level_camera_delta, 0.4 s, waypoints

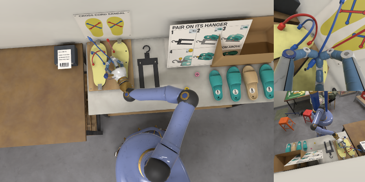R -153 1313 423, -44 20 88, 80 -36 48, 3, tips 0 -12 133, 6 5 131, -7 4 131. Base. Camera 2160, -1 98 18, 100 1 0

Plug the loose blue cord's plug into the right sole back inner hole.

R500501501500501500497t500506496i496496496m505496496 B500500500
